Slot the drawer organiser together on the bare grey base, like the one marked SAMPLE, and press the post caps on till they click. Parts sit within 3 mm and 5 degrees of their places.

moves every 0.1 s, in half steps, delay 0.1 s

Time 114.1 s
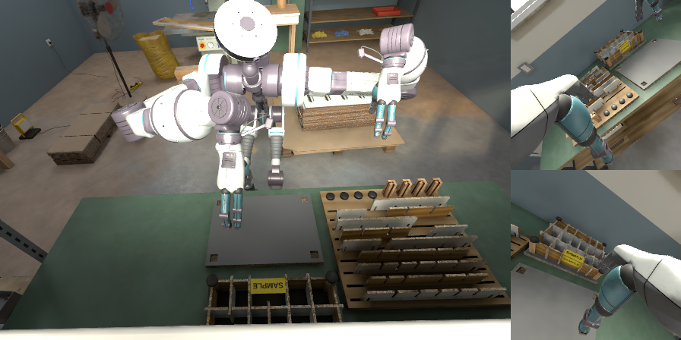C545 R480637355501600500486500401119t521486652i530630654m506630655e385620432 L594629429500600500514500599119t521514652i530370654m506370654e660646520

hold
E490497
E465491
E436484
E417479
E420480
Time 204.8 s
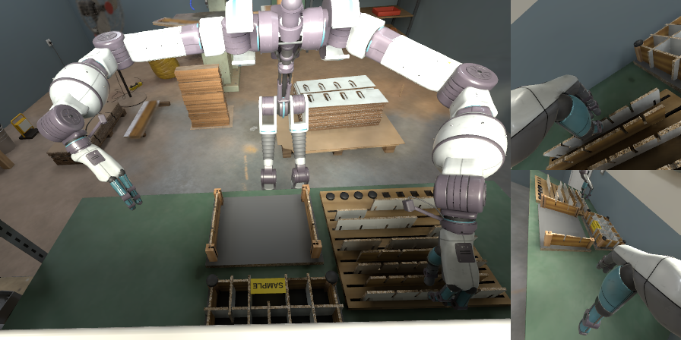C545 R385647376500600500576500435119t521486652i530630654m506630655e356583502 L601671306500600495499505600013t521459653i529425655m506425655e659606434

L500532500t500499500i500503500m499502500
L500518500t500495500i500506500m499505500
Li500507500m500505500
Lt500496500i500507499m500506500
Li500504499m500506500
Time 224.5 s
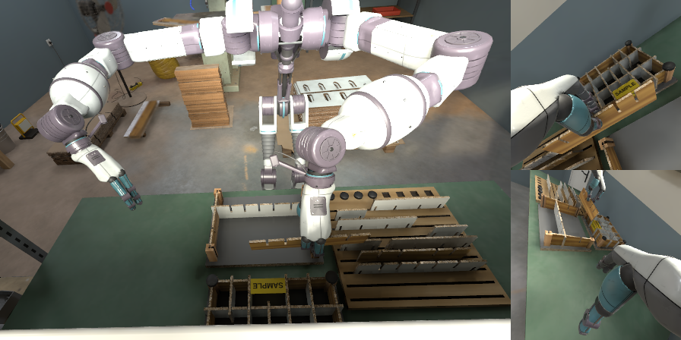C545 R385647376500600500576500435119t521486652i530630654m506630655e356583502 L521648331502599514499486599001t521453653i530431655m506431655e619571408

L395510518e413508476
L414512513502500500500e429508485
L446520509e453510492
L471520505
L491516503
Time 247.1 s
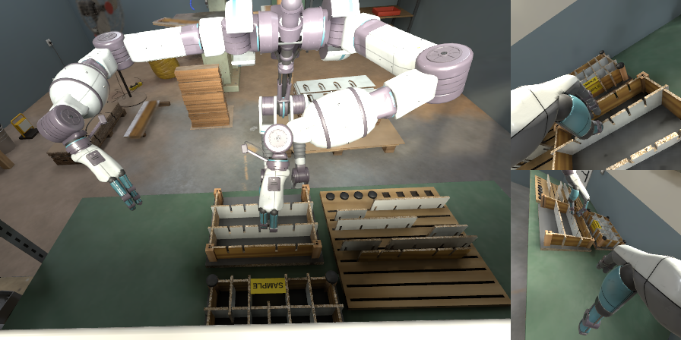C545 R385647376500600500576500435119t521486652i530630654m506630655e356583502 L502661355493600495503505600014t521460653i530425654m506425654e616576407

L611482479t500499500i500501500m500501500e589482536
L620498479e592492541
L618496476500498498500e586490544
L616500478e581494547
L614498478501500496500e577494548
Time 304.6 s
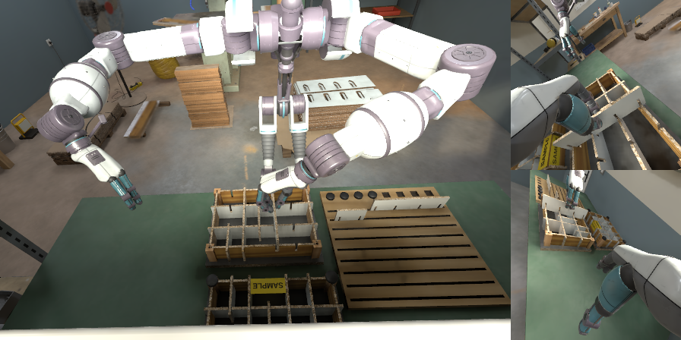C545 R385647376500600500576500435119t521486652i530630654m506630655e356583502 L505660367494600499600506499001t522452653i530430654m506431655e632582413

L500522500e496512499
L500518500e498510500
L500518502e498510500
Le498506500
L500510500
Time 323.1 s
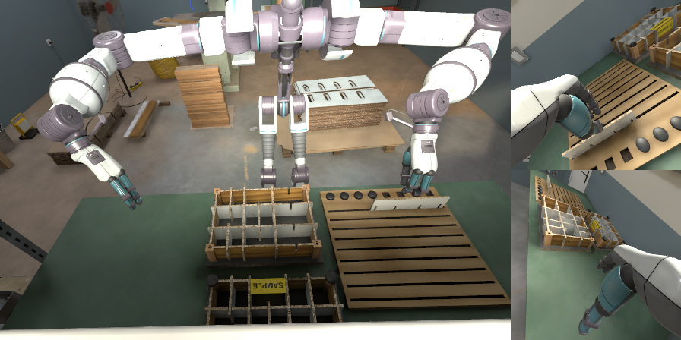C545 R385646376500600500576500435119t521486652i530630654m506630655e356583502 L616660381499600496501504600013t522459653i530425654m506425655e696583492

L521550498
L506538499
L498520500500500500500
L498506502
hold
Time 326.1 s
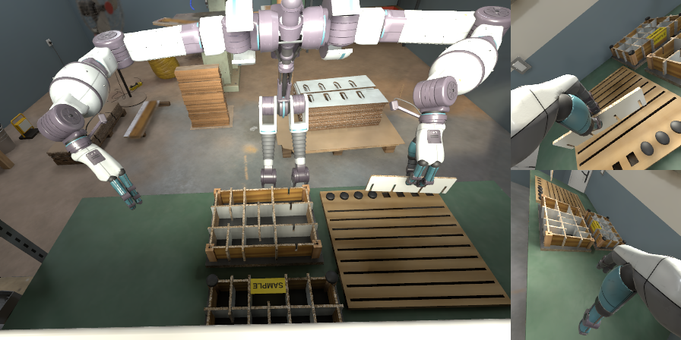C545 R385647377500600500576500435119t521486652i530630654m506630655e356583502 L605648379499600496519504598001t522453653i530431654m506432655e694579483

L399498484500552502500e477492433
L401500486500552502500e474492430
L401500486500552502500e467494425
L399498484500552502500e459492420
L399504484502552502500e456494417
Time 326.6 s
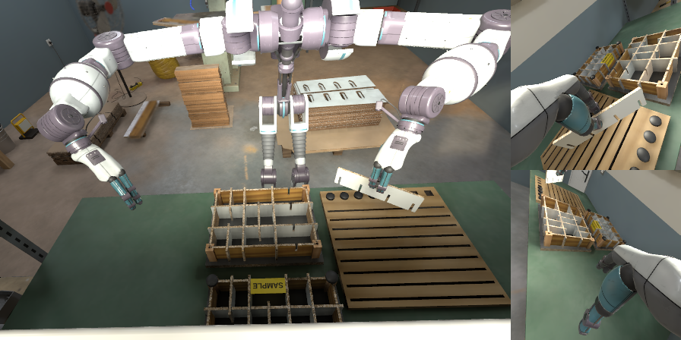C545 R385646376500600500576500435119t521486652i530630654m506630655e356583502 L581648376497600497559504581001t522453653i530431654m506432655e687577467

L400504482502552502500e448498414
L400500482500552500500e442502413
L401498484500550502500e438506416
L401502486502550502500e434514417
L401500484500552502500e424520415
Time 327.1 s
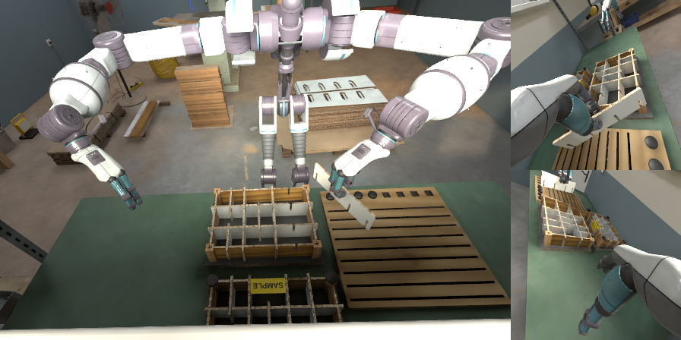C545 R385647376500600500576500435119t521486652i530630654m506630655e356583502 L551648372496600499592504540001t522453653i530431654m506432655e668578440

L399502486500550500500e417526416
L399502484500546500500e414526422
L409510488500532500500e420522435
L423512488500516502500e437514454
L450518493
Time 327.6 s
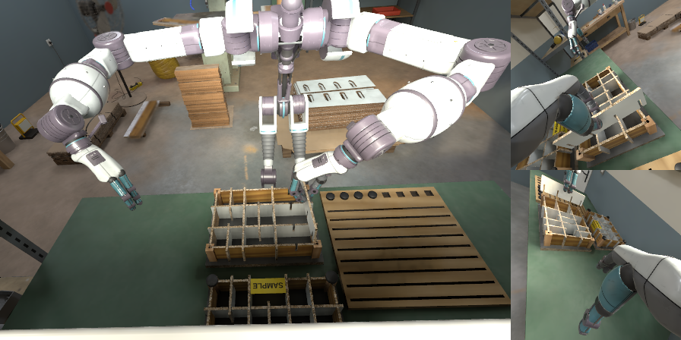C545 R385647376500600500576500435119t521486652i530630654m506630655e356583502 L527649369496600502600504503001t522453653i530431654m506432655e650583423

L476520498
L492514499
hold
L500500500
hold
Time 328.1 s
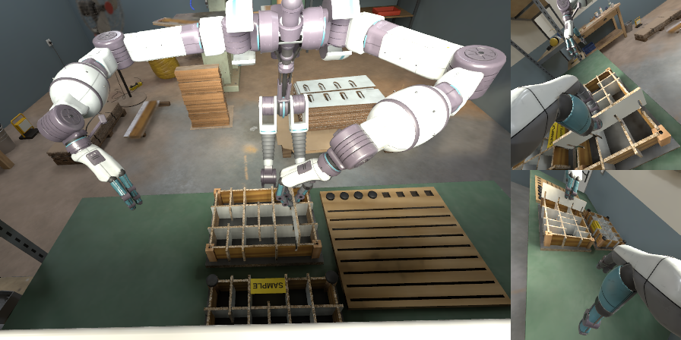C545 R386647376500600500576500435119t521486652i530630654m506630655e356583502 L519653368495600502600505501001t522453653i530431654m506432655e644585419

hold
hold
hold
L502498500
hold
hold
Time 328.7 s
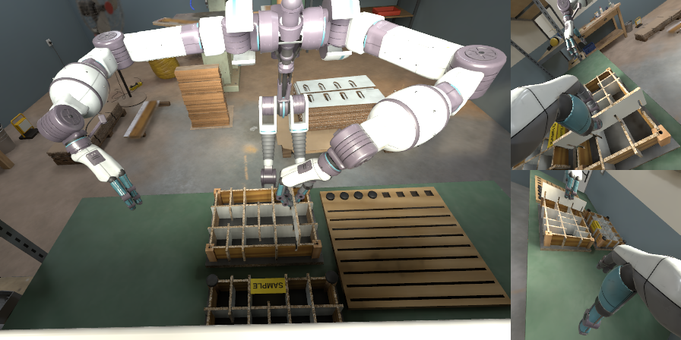C545 R385647376500600500576500435119t521486652i530630654m506630655e356583502 L520653368495600501600505501001t522453653i530431654m506432655e644585420

hold
L500508502496502499500
L500514502494504499500
L500514500496504501500
L500514500
L500520500
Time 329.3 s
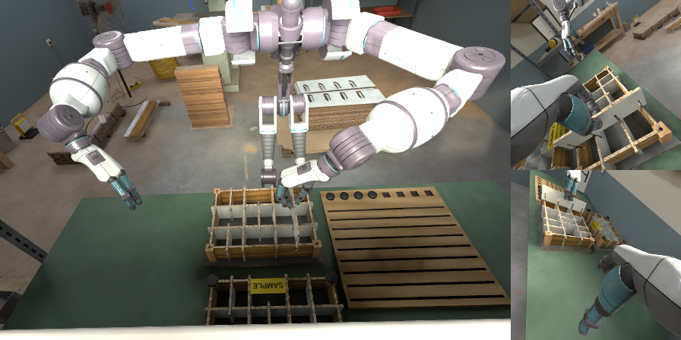C545 R385647376500600500576500435119t521486652i530630654m506630655e356583502 L519655368495600499600505499001t522453653i530431654m506432655e644586420

L500524500
L500528500
L500530500e496508497
L500528500
L500522500
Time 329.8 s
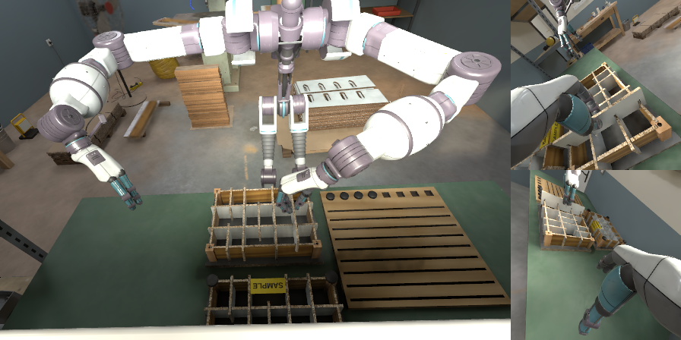C545 R385647376500600500576500435119t521486652i530630654m506630655e356583502 L519663368495600499600505498001t522453653i530431654m506432655e644590420

L500520500
L500516500
hold
L500504500
hold
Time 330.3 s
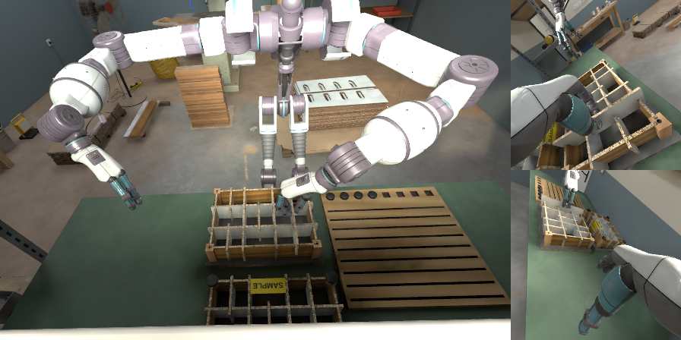C545 R385647376500600500576500435119t521486652i530630654m506630655e356583502 L519667368495600499600505499001t522453653i530431654m506432655e643592420

L500500500
L500500500
L500510500t502488496m500506497
L500524500
L500530500
L500526500
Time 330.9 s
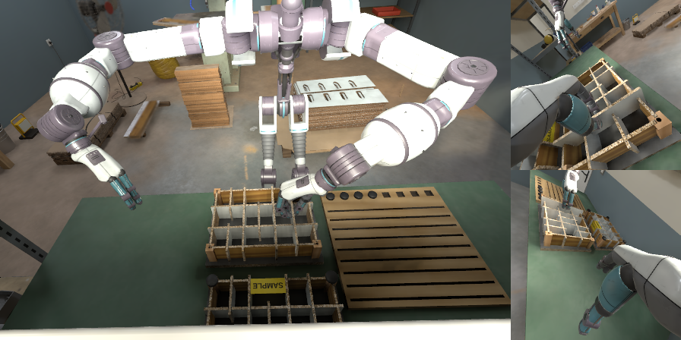C545 R385647376500600500576500435119t521486652i530630654m506630655e356583502 L519669368495600499600505499001t522453653i530431654m505432655e643594420

L500518500e496502499
L500514500
hold
hold
hold
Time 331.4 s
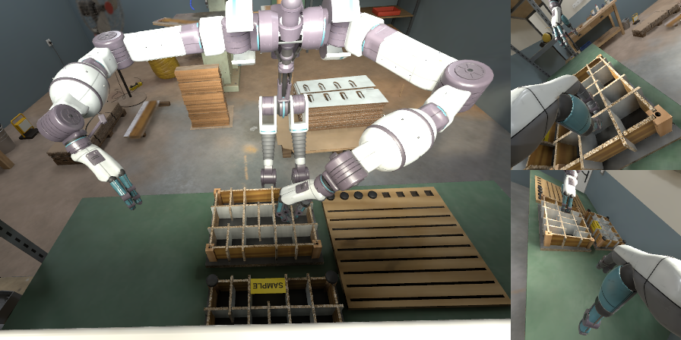C545 R385647376500600500576500435119t521486652i530630654m506630655e356583502 L519674368495600499600505498001t522453653i530432654m505432655e642596420

Lt501491497i500505498m501504498
Lt500497499i500502499m500501499
L500502500t500501500i500499500m500499500
hold
Lt500501500i500499500m500499500
Lt500501500i500499500m500499500
Lt500503500i500497500m500497500
Lt500505500i500495500m500494500
Lt500504500
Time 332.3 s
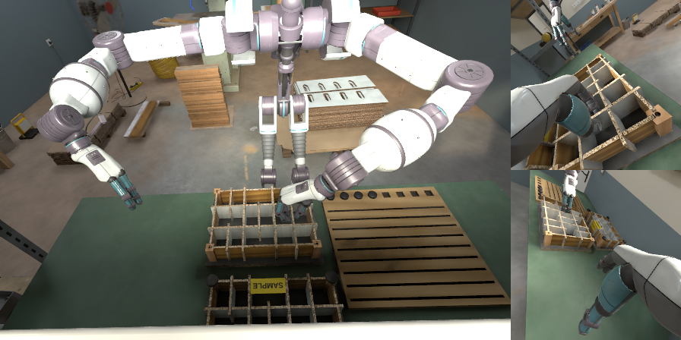C545 R385647376500600500576500435119t521486652i530630654m506630655e356583502 L519674368495600499600505498009t522458653i530427654m505428655e642596420

Lt500502500i500498500
L500498500
L500486500
L500472500
L500458500
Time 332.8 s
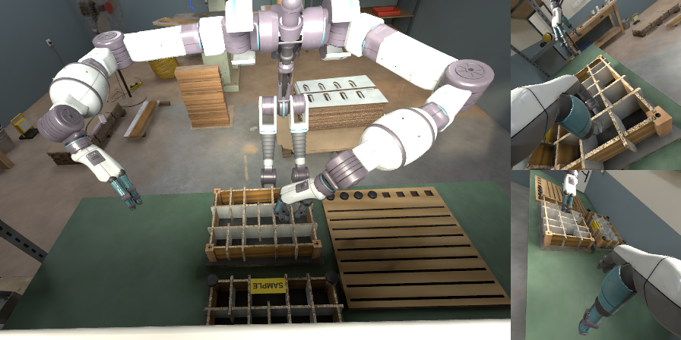C545 R385647376500600500576500435119t521486652i530630654m506630655e356583502 L519671368495600498600505499014t521460653i530425654m505424655e643594420

L500452502
L500456500e502474498
L500470500
L500486500
hold
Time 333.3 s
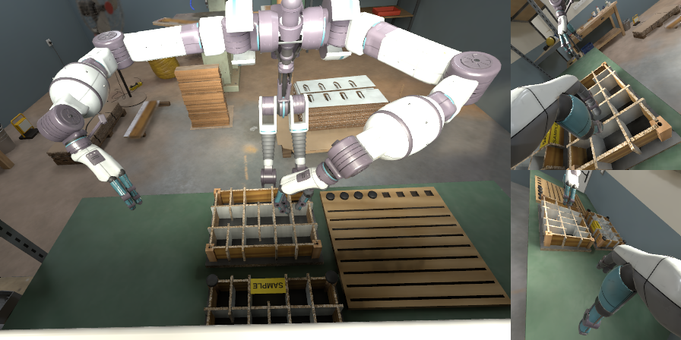C545 R385647376500600500576500435119t521486652i530630654m506630655e356583502 L519662368495600498600505499014t521460653i530425654m505424655e644590420

hold
hold
Lt500501500i500497501m501501499
Lt499512502i498484503m501509493
Lt499532503i495464503m502522471
Lt500543500i494454498m502518453
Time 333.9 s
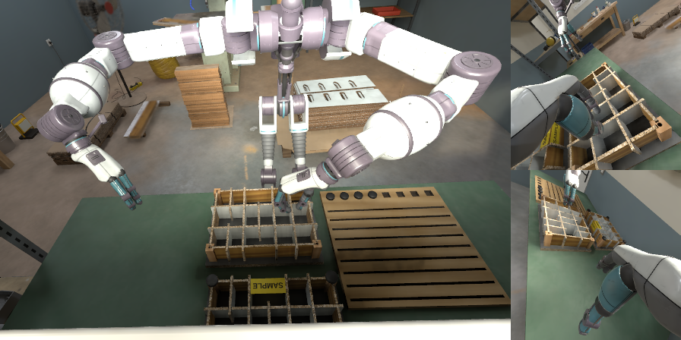C545 R385647376500600500576500435119t521486652i530630654m506630655e356583502 L519662368495600499600505499022t521466655i529415657m506430650e644590420

Lt501542496i493463495m502509453
Li496480495m501501472
Lm500501488
Lm500500494
hold
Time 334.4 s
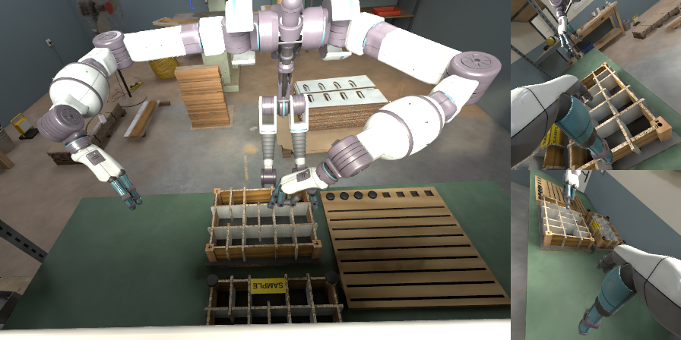C545 R385647376500600500576500435119t521486652i530630654m506630655e356583502 L519662368495600499600505499084t522514652i522371653m508446595e644590420

hold
hold
L511488508t500494502i500508502
L525480519500498498500t500490502i500512502
L547480533500490500500t500488501i500513501
L563488546500478500500t500488500i500511500e570474551
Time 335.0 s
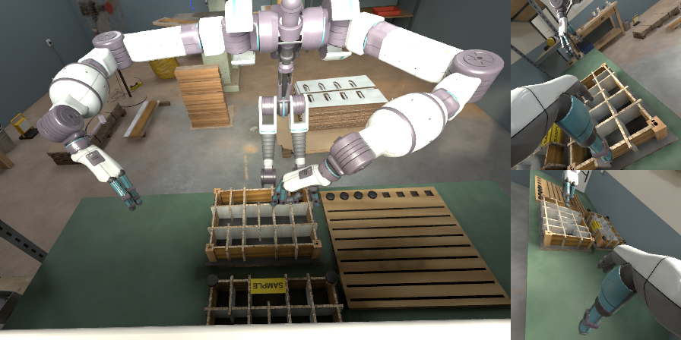C545 R385647376500600500576500435119t521486652i530630654m506630655e356583502 L523659370495600498600505500073t522506654i522380655m508445593e650587424

L567496548502462500500t500491499i500510500e577462560
L561498543502448500500t499491500i499511500e568460561
L555498542502444500500t500491500i500511494e566484565
L553500542502442500500t500491497i501511488e561516566
L555502542502440500500t501489489i502509483e554528564
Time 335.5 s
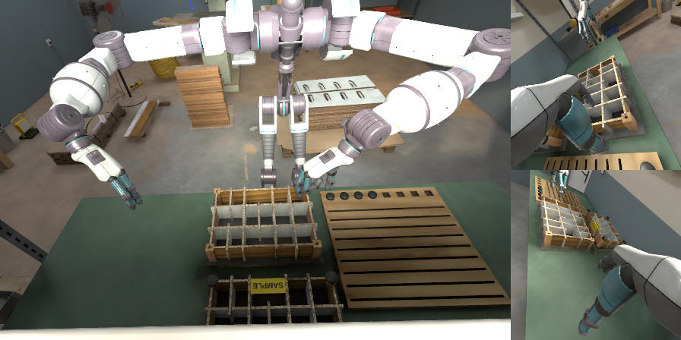C545 R385647376500600500576500435119t521486652i530630654m506630655e356583502 L540658382496600498591505541048t521491653i522399651m508445593e669583441

L558500541500440500500t502490485i503509487
L558500541500438500500t502492484i501503492
L557508543500438500500i501504498
L550522537500438500500t500495494
L539540529500438498500t500496498e504534511
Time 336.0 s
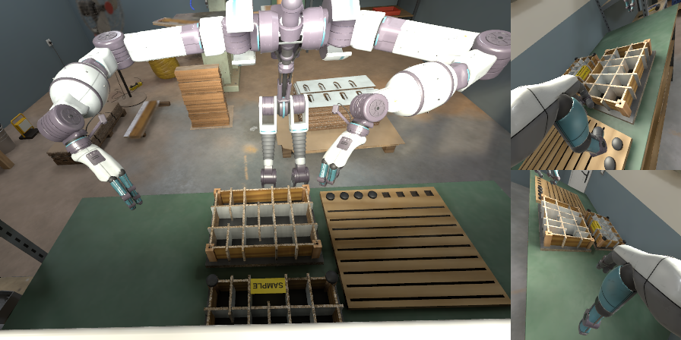C545 R385647376500600500576500435119t521486652i530630654m506630655e356583502 L556659394497600496554505584029t524477635i525410635m508445593e680590456

L523558516500438498500t500496499i500501500e483540481
L508568503500440498500t500502502
L498576500502450498500t500499500
L496578499500464498500
L500566500500480498500e475542479
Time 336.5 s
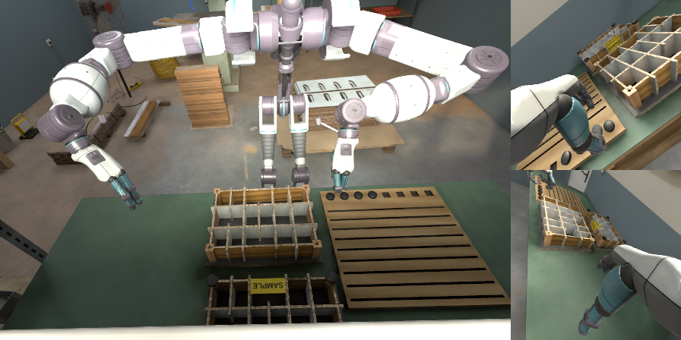C545 R385647376500600500576500435119t521486652i530630654m506630655e356583502 L560673397498600496509504600026t524475634i525411635m508445593e675601451

L500550502e486524489
L500528500
hold
L500502500500500500500
hold
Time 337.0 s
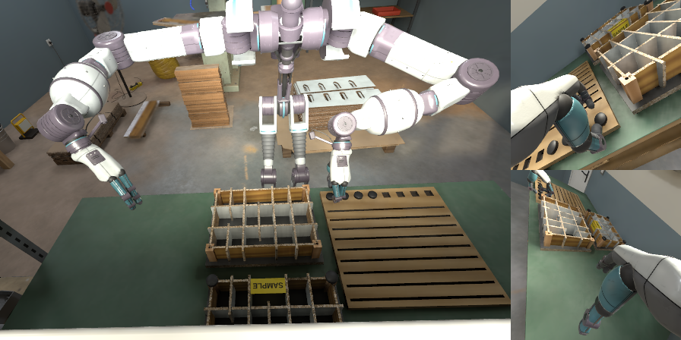C545 R385647376500600500576500435119t521486652i530630654m506630655e356583502 L560684396500600496500504600024t524473633i525411635m508445593e672608448

hold
L498514500
L496528499
L496532499
L498528498t500498500i500502500
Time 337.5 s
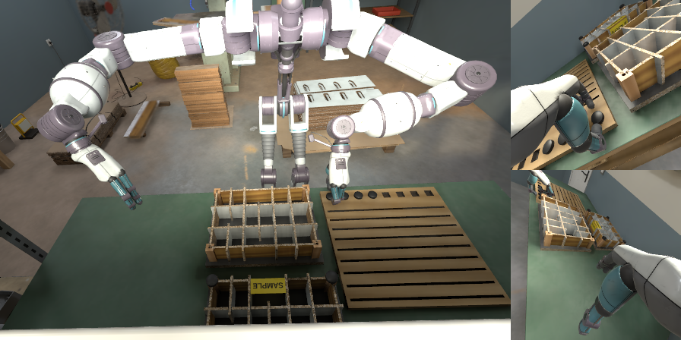C545 R385647376500600500576500435119t521486652i530630654m506630655e356583502 L560688396500600496500504600024t524473633i525411635m508445593e671609448

L500518500t501495500i501505500
Lt501495500i501505500
L500506498498498500500i501505500
Li500505500
Li499500500
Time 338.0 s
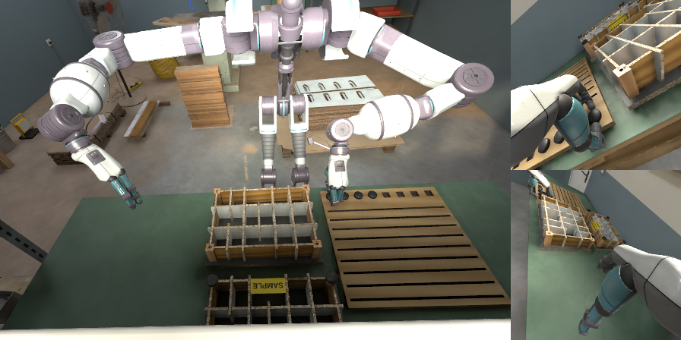C545 R385647377500600500576500435119t521486652i530630654m506630655e356583502 L559690396499600495499505600017t524469632i526417635m508445593e670612448

Lt500497501
Lt500497501i500498500
Lt500496501
Lt500496501
hold
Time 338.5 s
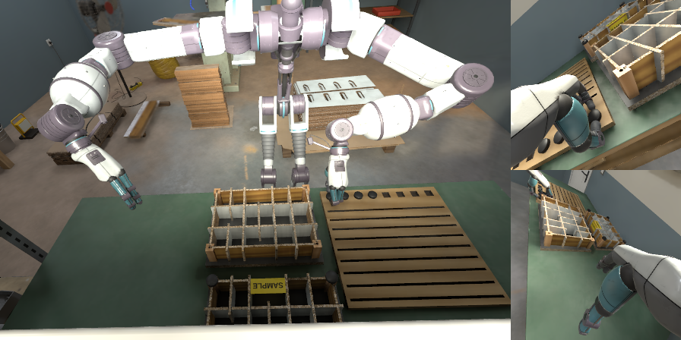C545 R385647377500600500576500435119t521486652i530630654m506630655e356583502 L559690397499600495499505600014t524466633i526416635m508445593e670612448

Lt500501501
Lt501497499i501506498m500500498
Lt502491497i502511496m500501496
L500502500t502486495i503514494
L500486500i502512495m500500496e503486496
L500464498t502486495i502513495m500500496
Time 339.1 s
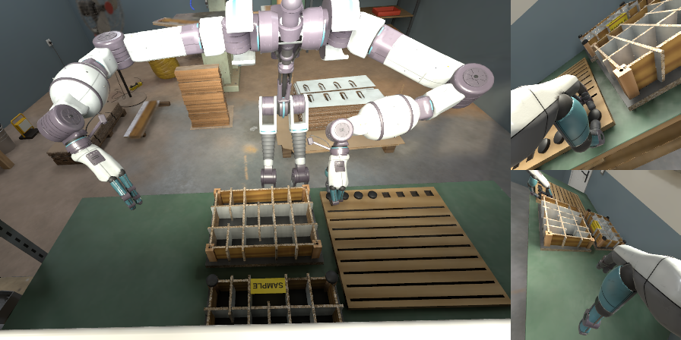C545 R385647376500600500576500435119t521486652i530630654m506630655e356583502 L559689397499600495499505600011t524464633i527419634m508446589e670611448

L500432498m500500496
L498410502t501486494m500500496e507456495
L485396493500502500500m500500496e497450481
L467402482502504500500e482454464
L436436462502510498500i502514494m501500496e452472437
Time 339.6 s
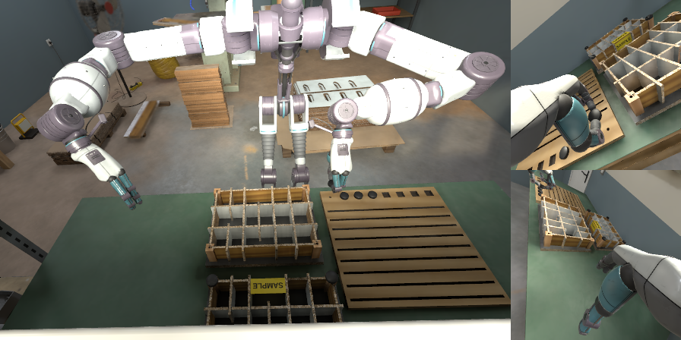C545 R386646377500600500576500435119t521486652i530630654m506630655e356583502 L556666395499600495500505600011t524464633i527418635m508446583e670600444

L409468443502518498500e431486421
L394492436502522500500e423498421
L393498436502524500500m500499498e421500429
L395498439500526500500e420500435
L395500439500528502500e421502443
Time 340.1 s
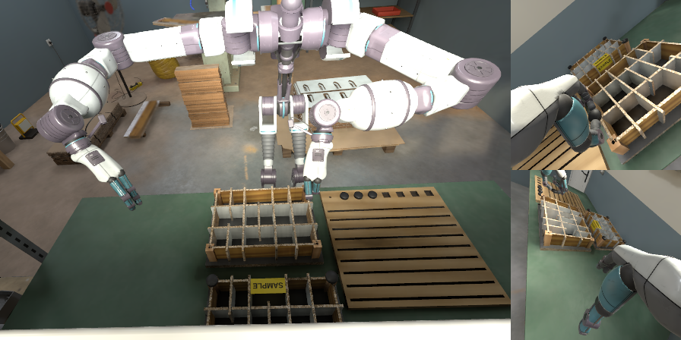C545 R385647376500600500576500435119t521486652i530630654m506630655e356583502 L529662379500600497520503598011t524464633i526418635m509445579e649598424

L393500438500528502500e418498447
L394500436500526502500e416496448
L393504438502526500500e413500452
L395504439502526500500e412500458
L394498436500526502500e409496461
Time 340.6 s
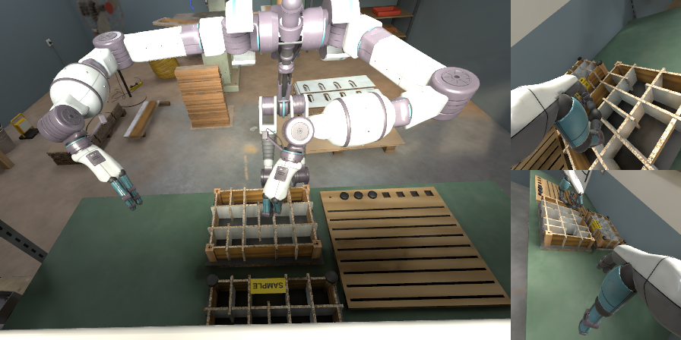C545 R385647376500600500576500435119t521486652i530630654m506630655e356583502 L500662363500600500544500590011t524464633i526418635m509445578e625596411

L395502437500528502500e407498465
L395504439500528502500e404500471
L395502437498526502500e399500474
L397502437498524502500e394504479
L401508442500522500500e393510485
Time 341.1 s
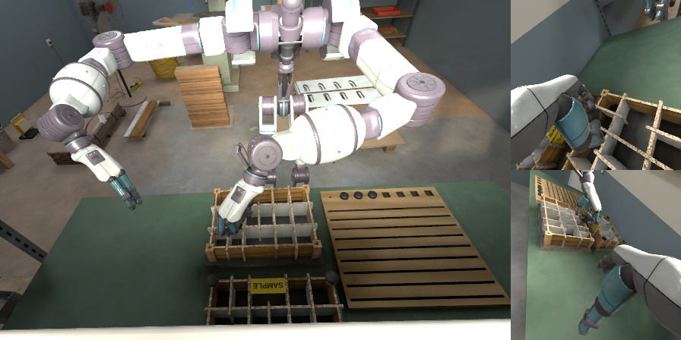C545 R385647376500600500576500435119t521486652i530630654m506630655e356583502 L471663347500600501565499576011t524464633i526418635m509445578e596596403

L414512448500514502500e402510491
L432524459498506502500
L462530475
L486532489
L501522496498500502500
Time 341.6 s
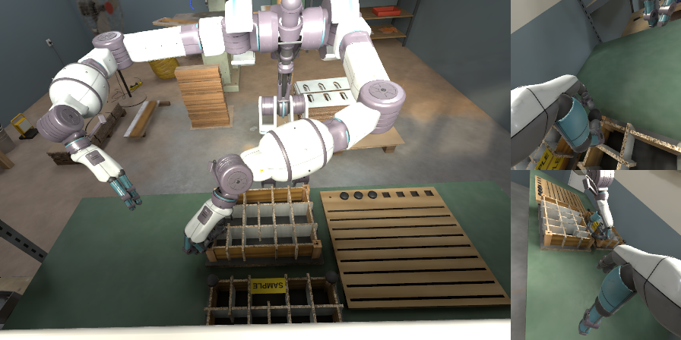C545 R385647376500600500576500435119t521486652i530630654m506630655e356583502 L455667338501600501570499572011t524464633i526418635m509445578e578598402

L504508499
hold
hold
hold
hold
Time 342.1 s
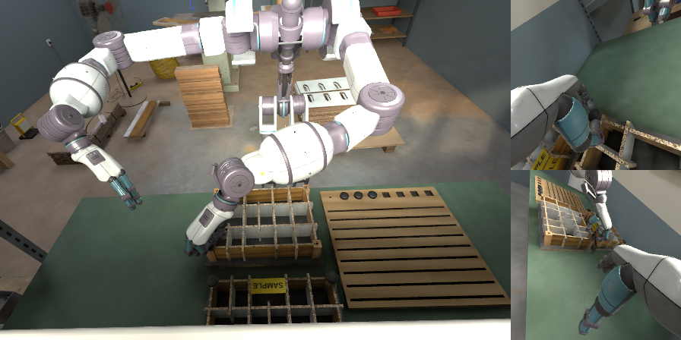C545 R385647376500600500576500435119t521486652i530630654m506630655e356583502 L456669338500600501570500571011t524464633i526418635m509445578e578600403

L500502500
L498504500
L498506500
L500506500
L500508500
L500508500
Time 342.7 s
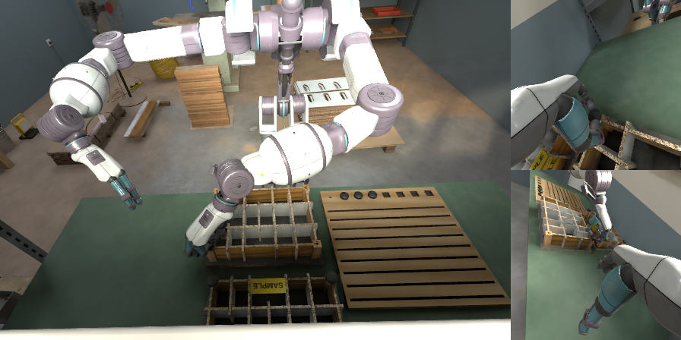C545 R385647376500600500576500435119t521486652i530630654m506630655e356583502 L456670338500600500570500572011t524464633i526418635m509445578e578601403

L500508500
L500508500
hold
hold
hold
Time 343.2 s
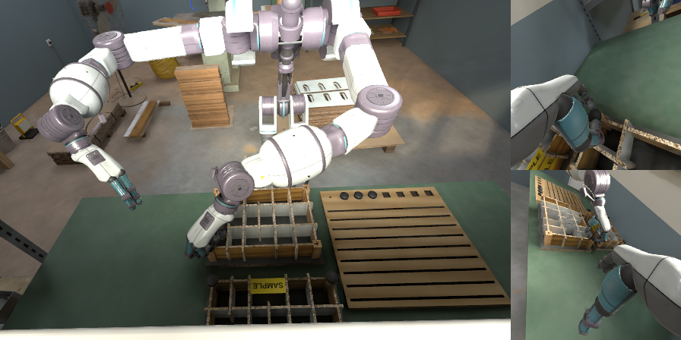C545 R385647376500600500576500435119t521486652i530630654m506630655e356583502 L456672338500600500570500571011t524464633i526418635m509445578e578602403

hold
Lt502489495i501510496
Lt500496499i500504499
Lt500501500i501500500
Li501499500
Lt500501500i500499500
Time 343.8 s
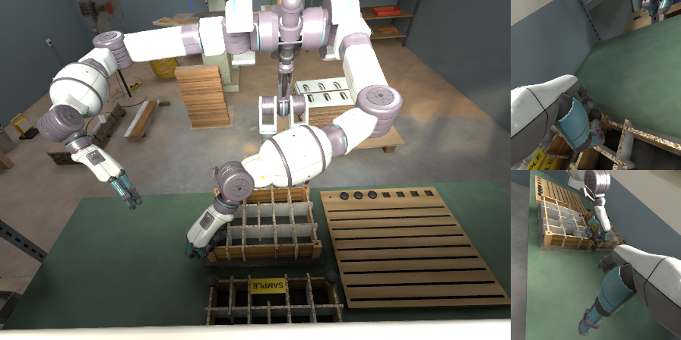C545 R385647376500600500576500435119t521486652i530630654m506630655e356583502 L456672338500600500570500571012t524465633i526418635m509445578e578602403

Lt500501500i499499500
Lt500503500i499497500
Lt500507501i499494499m500501504
Lt500506500i499495500m500502508
Lt500503500i499498500m500501511
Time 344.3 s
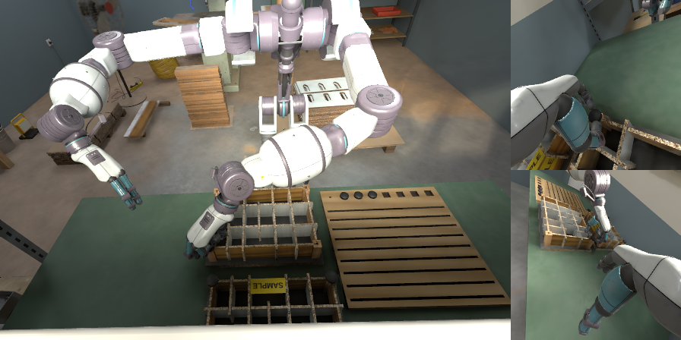C545 R385647376500600500576500435119t521486652i530630654m506630655e356583502 L456672338500600500570500571018t524469633i526414635m509445579e578602403

hold
L500494500m499499506
L500486500
L500480500
L498482500m500500501
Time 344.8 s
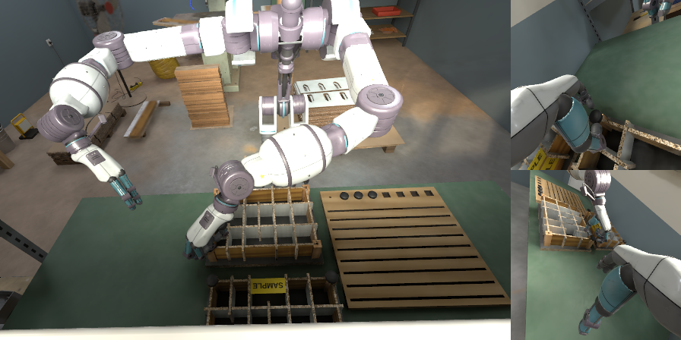C545 R385647376500600500576500435119t521486652i530630654m506630655e356583502 L456671338500600500570500571022t524472633i525412635m508446592e578601403

L490488490
L480494478e470490499
L476500475
L477506480
L488510488
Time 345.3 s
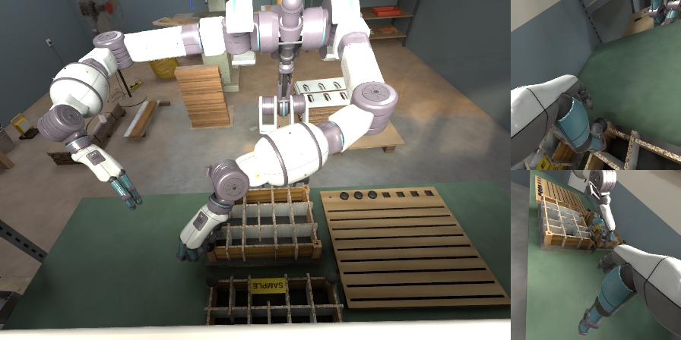C545 R385647376500600500576500435119t521486652i530630654m506630655e356583502 L452668334500600501570499571022t524472633i525412635m508446592e571600403

L497514495
L502518498
L502526500
L502534500t500501501
L500542498t500502502
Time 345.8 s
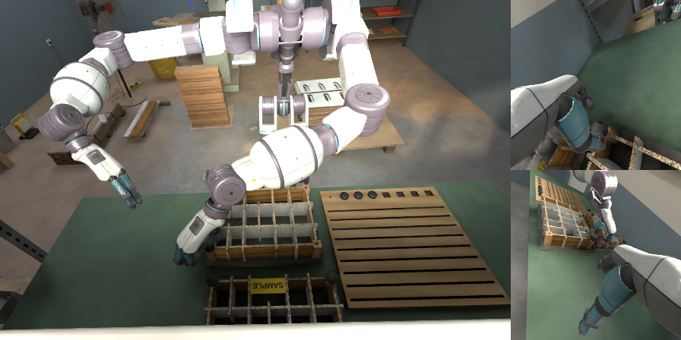C545 R386646377500600500576500435119t521486652i530630654m506630655e356583502 L450670333500600501570500571020t524470631i525412635m508446592e569601403

L500548498
L501552496t500504505
L501552494t501505507
Lt502506508
Lt502507509
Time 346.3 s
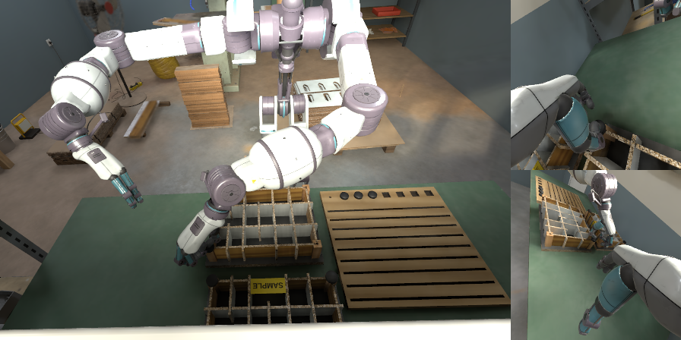C545 R386646378500600500576500435119t521486652i530630654m506630655e356583502 L451671334501600502570498571019t523469628i525412635m508446592e568602404

hold
L501548494t502506507
L501534494t502506506
L501512494e516500499
L501474494t502506506e519478495
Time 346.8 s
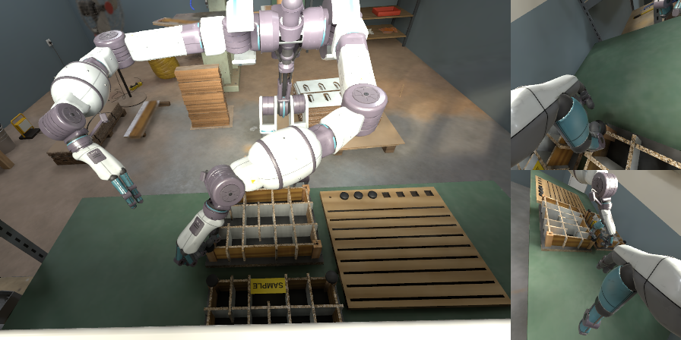C545 R386646377500600500576500435119t521486652i530630654m506630655e356583502 L451671334501600502570497571020t523470629i525412635m508446592e568602403

L508438499t502506506e533464496
L542428524495496503500t501502503e570462494
L583446545498490502500t499498499e608468497
L606478557500486502500e625484504
L610496558502482502500t499497497e624492512
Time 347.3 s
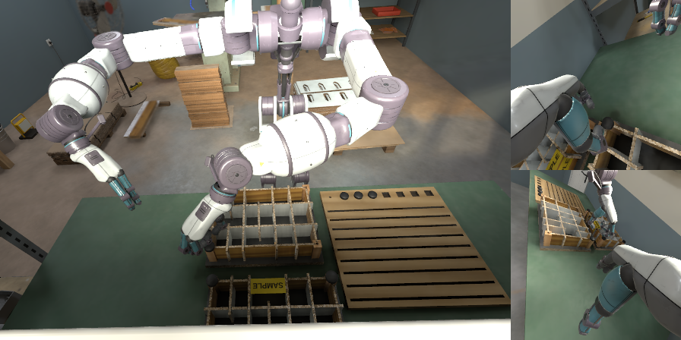C545 R385646377500600500576500435119t521486652i530630654m506630655e356583502 L462658339500600499566501575025t525475635i525412635m508446592e589593402

L608506558502482500500e617498519
L606506557502482500500e610500524
L605504559502480500500e607500529
L609502560502480498500e602500534
L609502560502480498500e599500538
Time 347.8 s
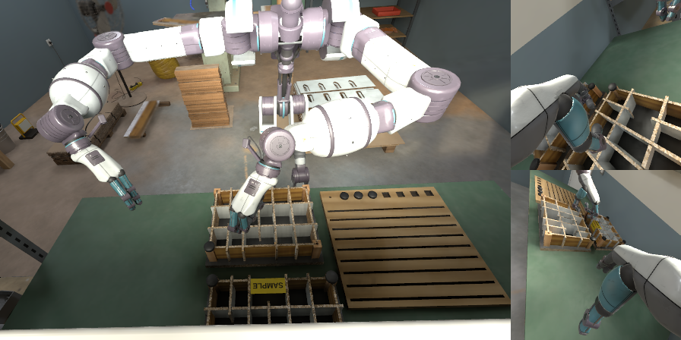C545 R385647376500600500576500435119t521486652i530630654m506630655e356583502 L488658352498600498554502584023t524472633i525412635m508446592e614593407

L610504558500480498500e598500544
L608506558500482498500e595500547
L608504558502482498500e592498553
L609506560502480498500e591500557
L609502560500480498500e588498562
